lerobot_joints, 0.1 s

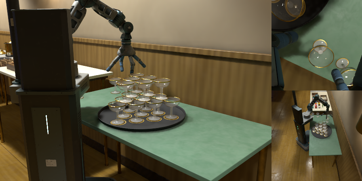R joints -19 79 27 104 0 50 -93, 413 -281 891, -1 1 -100, 84 55 0, 105, tips 0 -62 157, 126 0 136, 0 62 158, -126 0 136. Torso joints 584. Base. Camera -1318 -444 1227, 96 6 -26, 6 -100 -2
{"j1.pos": -19.2, "j2.pos": 78.6, "j3.pos": 27.0, "j4.pos": 103.9, "j5.pos": 0.3, "j6.pos": 49.7, "j7.pos": -92.8, "grip.pos": 65, "thumb_x.pos": 0.0, "thumb_y.pos": -61.7, "thumb_z.pos": 157.3, "index_x.pos": 126.3, "index_y.pos": 0.0, "index_z.pos": 135.6, "middle_x.pos": 0.0, "middle_y.pos": 61.9, "middle_z.pos": 157.8, "ring_x.pos": -126.3, "ring_y.pos": 0.0, "ring_z.pos": 135.6, "t1.pos": 583.8, "forward.pos": 0.0, "left.pos": 0.0, "turn_left.pos": 0.0}

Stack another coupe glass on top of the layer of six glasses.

{"j1.pos": -20.1, "j2.pos": 75.0, "j3.pos": 34.0, "j4.pos": 98.9, "j5.pos": 0.0, "j6.pos": 47.0, "j7.pos": -87.5, "grip.pos": 65, "thumb_x.pos": 0.0, "thumb_y.pos": -61.7, "thumb_z.pos": 157.2, "index_x.pos": 126.4, "index_y.pos": 0.0, "index_z.pos": 135.6, "middle_x.pos": 0.0, "middle_y.pos": 62.6, "middle_z.pos": 157.8, "ring_x.pos": -126.4, "ring_y.pos": 0.0, "ring_z.pos": 135.6, "t1.pos": 582.7, "forward.pos": 0.0, "left.pos": 0.0, "turn_left.pos": 0.0}
